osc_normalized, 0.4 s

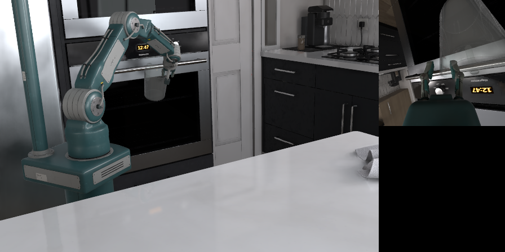R 734 125 71, 59 55 -59, -55 81 20, 32. Base. Camera -1103 -1098 435, 82 50 -28, 51 -86 -5

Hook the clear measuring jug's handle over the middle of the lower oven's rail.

[-0.092, -0.108, 0.188, -0.013, 0.009, 0.000, 0.09, 0.000, 0.000, 0.000]
